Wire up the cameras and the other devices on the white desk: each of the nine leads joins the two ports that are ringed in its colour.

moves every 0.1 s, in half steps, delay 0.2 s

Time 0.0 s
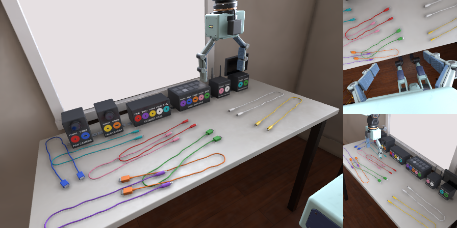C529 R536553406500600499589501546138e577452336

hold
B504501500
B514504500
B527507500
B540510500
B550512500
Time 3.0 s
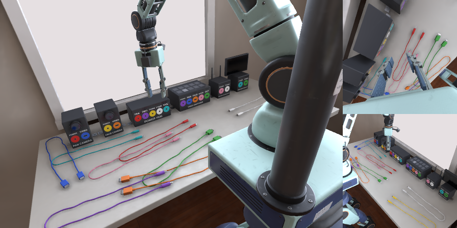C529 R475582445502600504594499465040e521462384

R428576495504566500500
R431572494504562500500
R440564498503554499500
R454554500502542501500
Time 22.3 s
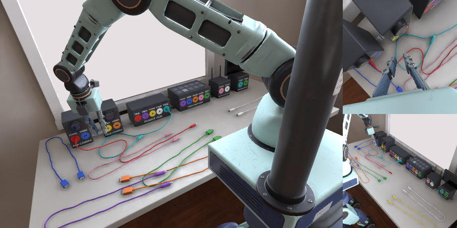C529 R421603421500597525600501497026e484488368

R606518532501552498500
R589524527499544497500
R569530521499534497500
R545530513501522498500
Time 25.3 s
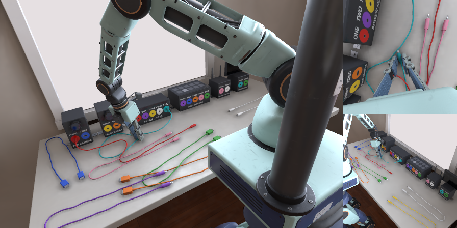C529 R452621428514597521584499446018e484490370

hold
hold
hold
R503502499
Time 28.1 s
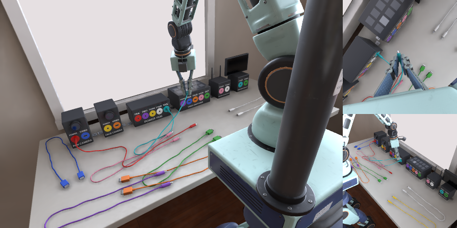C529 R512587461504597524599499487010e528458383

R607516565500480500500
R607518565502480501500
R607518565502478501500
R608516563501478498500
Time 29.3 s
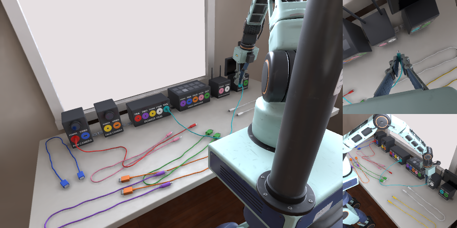C529 R583598503492597522594500534010e575477416

R558544549502488501500
R525552539
R499548528
R489530521502500496500
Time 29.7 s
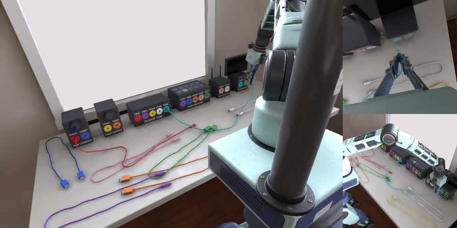C529 R600606515488597521590501544010e588494424

R489510515
R492502509
hold
hold
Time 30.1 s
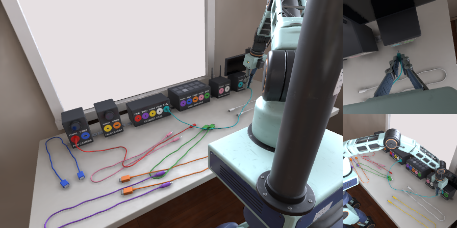C529 R598612519490597522589499545010e587502429

R500500500
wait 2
R497498507501500503500
R494496515503500503500
R494498513
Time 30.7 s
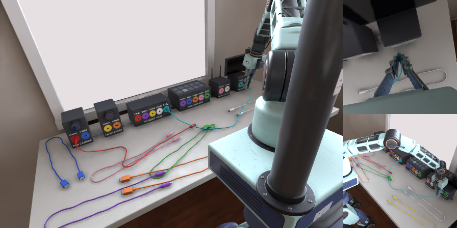C529 R598612519490597522590499545010e587502429

R493498510
R493498510
R493500510502500501500
R494498515
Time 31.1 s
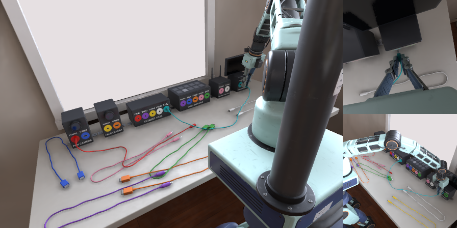C529 R596611522488596523590500545010e587504430

R492498518504500502500
R491498522
R487496525
R487496525
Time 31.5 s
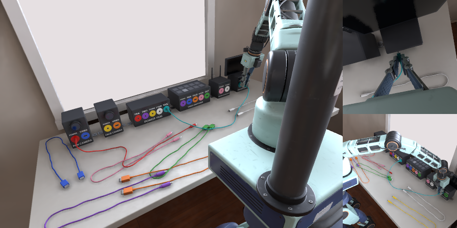C529 R595611524487597523589501545010e587506430

hold
R495498513
R498500504504500500500
R500500500
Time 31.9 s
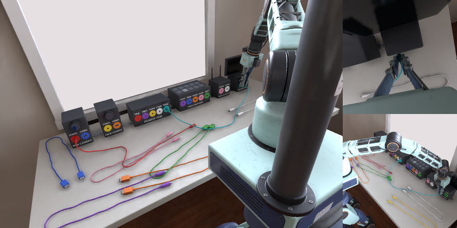C529 R595611525488597522589501545010e586508431

R502500496500500500500
hold
hold
R502500496498500499510
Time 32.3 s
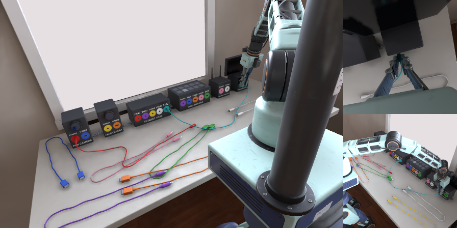C529 R595611525488596524589500545010e586506431

R502500496498500499508
hold
hold
R500498500
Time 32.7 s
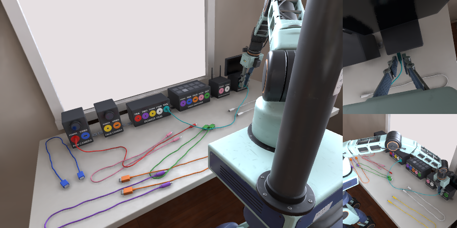C529 R595611524488597523589500545018e586506431

R505490493
R507478483500498500507
R506462466500490500500
R498454449500478500500
R480470439500460500500
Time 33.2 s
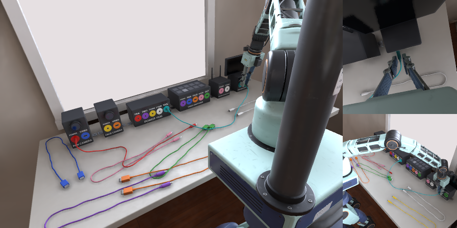C529 R596609522488597523589500545022e587503429

R459494437499442502500
R452504438497436501500
R453502436498434499500
R451500436498434499500
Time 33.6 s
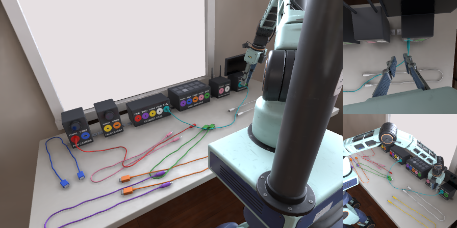C529 R592603510482596520572500569026e591491422

R451502436497434501500
R452502438497434501500
R453502436497434501500
R453504436500436500500
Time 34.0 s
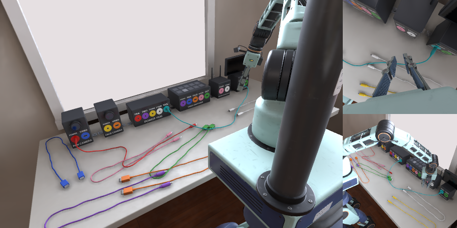C529 R581603496475597508530500595025e593487417

R454508439500436500500
R458514445497444501500
R462522451497450501500
R472526464500462500500
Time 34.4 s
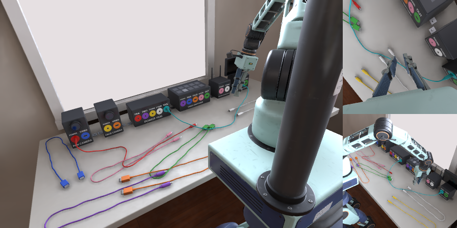C529 R570604482475597496481499598026e594484415

R479524473500472500500
R489520485500484500500
R497516497
R500510500
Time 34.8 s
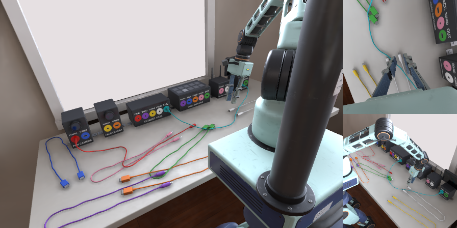C529 R564609474477597488452500587025e593485416

R500506500
hold
hold
hold
